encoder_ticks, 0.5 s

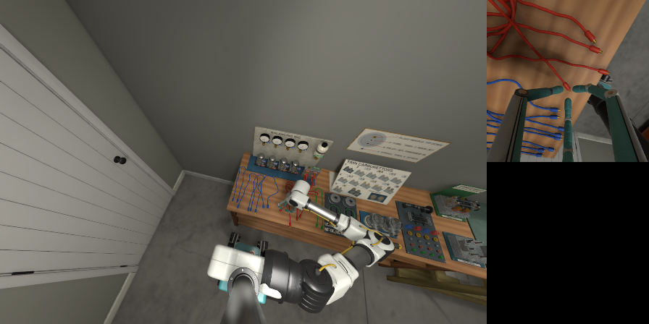R joints 54 56 -83 126 68 -81 -102, 394 -182 73, -11 9 -99, -98 14 12, 23, tips 0 -17 199, 16 9 200, -15 9 199. Torso joints 534. Base. Camera 39 7 1183, 49 13 -86, 25 -97 -1
2664,2683,1107,3485,2819,1122,891,23,0,-17,199,16,9,200,-15,9,199,534,0,0,2048

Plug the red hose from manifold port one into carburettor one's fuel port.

2632,2637,1045,3437,2670,1146,921,23,0,-18,200,16,9,200,-15,9,200,535,0,0,2048
